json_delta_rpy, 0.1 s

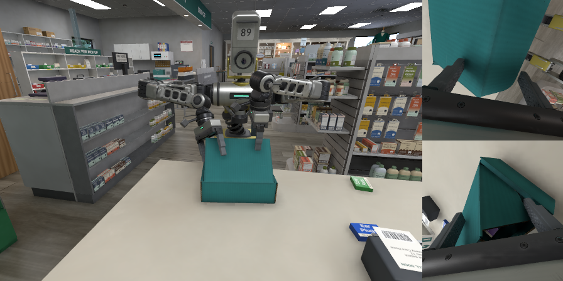R 503 -113 133, 48 26 -84, -57 -64 -52, 100. L 467 38 186, -16 -1 -99, -99 -5 16, 92. Base. Camera 1192 -64 446, -93 -8 -35, -8 100 0

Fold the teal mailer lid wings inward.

{"right": {"position": {"x": 6.9, "y": -9.2, "z": 15.8}, "grip": 0.96}, "left": {"position": {"x": -0.2, "y": -0.3, "z": -0.9}}}
